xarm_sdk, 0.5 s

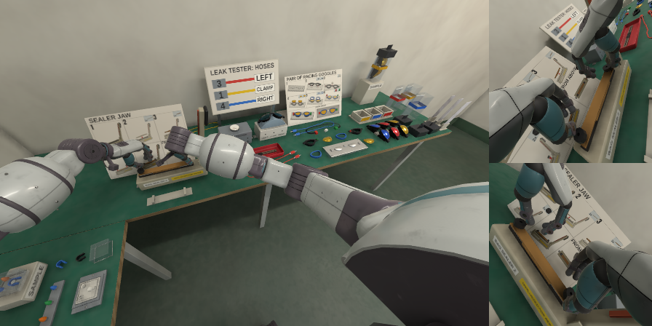R 822 -85 109, 14 -18 -97, 98 15 12, 48, tips 13 18 154, 33 86 155, 9 86 154. L 874 87 119, 17 -5 -98, -60 79 -14, 20, tips 21 -45 150, 34 -86 155, 9 -87 155. Base. Camera 174 -44 707, 58 -34 -74, -50 -86 0
right.set_servo_cartesian([821.5, -84.8, 109.3, 173.2, 11.4, 97.5])
right.set_gripper_position(340)
right.move_thumb(13.2, 18.1, 153.9)
right.move_index(33.2, 86.0, 154.7)
right.move_middle(9.4, 86.4, 154.3)
left.set_servo_cartesian([873.8, 86.7, 118.6, -171.7, 6.3, -141.7])
left.set_gripper_position(146)
left.move_thumb(20.8, -45.3, 149.9)
left.move_index(33.8, -85.8, 154.9)
left.move_middle(8.8, -86.5, 155.0)
base.move(0.0, 0.0, 0.0)

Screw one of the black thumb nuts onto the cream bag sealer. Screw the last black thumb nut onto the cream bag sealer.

right.set_servo_cartesian([850.9, -103.9, 107.3, 173.2, 11.4, 97.3])
right.set_gripper_position(212)
right.move_thumb(24.9, 37.1, 152.2)
right.move_middle(9.4, 86.7, 154.6)
left.set_servo_cartesian([865.6, 63.4, 110.4, -172.4, 6.4, -141.9])
left.set_gripper_position(275)
left.move_thumb(20.7, -28.7, 153.6)
left.move_index(33.7, -85.6, 154.9)
left.move_middle(8.8, -87.3, 155.0)
base.move(0.5, 1.0, 0.3)
